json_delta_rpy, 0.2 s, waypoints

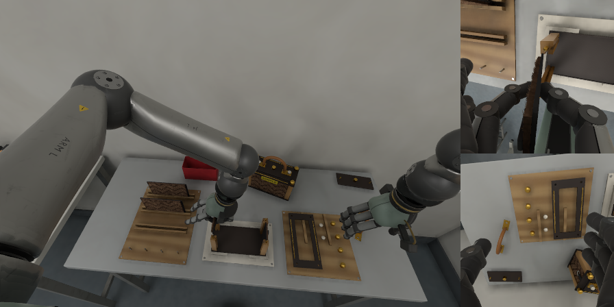R 393 -347 269, 1 1 -100, 0 100 1, 108, tips 0 -64 145, 23 62 147, 0 62 147, -23 62 147. L 424 82 170, -1 24 -97, 0 -97 -24, 1, tips 0 10 144, 23 -77 145, 0 -9 146, -23 -84 143. Base. Camera 134 5 829, 66 6 -75, 9 -100 0

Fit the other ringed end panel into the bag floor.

{"right": {"position": {"x": 0.0, "y": 0.1, "z": 0.0}, "grip": 0.86, "thumb": {"thumb_x": 0.0, "thumb_y": -0.1, "thumb_z": -0.1}, "index": {"index_x": 0.0, "index_y": 0.4, "index_z": -0.1}, "middle": {"middle_x": 0.0, "middle_y": 0.4, "middle_z": -0.1}, "ring": {"ring_x": 0.0, "ring_y": 0.4, "ring_z": -0.1}}, "left": {"position": {"x": -1.1, "y": -0.1, "z": -8.3}, "thumb": {"thumb_x": 0.0, "thumb_y": -24.1, "thumb_z": -14.0}, "index": {"index_x": 0.0, "index_y": -0.1, "index_z": -0.1}, "middle": {"middle_x": 0.0, "middle_y": 40.9, "middle_z": -30.0}, "ring": {"ring_x": 0.0, "ring_y": -4.5, "ring_z": -3.1}}, "base": {"forward": 0.0, "left": -0.1, "turn_left": 0.0}}
